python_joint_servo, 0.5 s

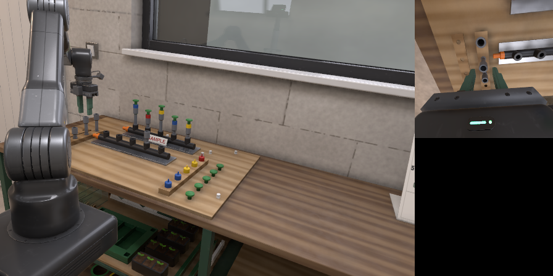R joints -43 52 56 0 72 44, 567 389 138, 0 -1 -100, -1 -100 1, 39. Torso joints 478. Base. Camera -348 -562 508, 87 36 -34, 41 -91 10
arm.servo_j([-0.757, 0.908, 0.978, -0.002, 1.261, 0.764])
arm.gripper.move(0.039)
torso.move(0.478)
base.move(0.000, 0.000, 0.000)

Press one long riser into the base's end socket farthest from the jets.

arm.servo_j([-0.760, 0.915, 0.967, 0.000, 1.261, 0.765])
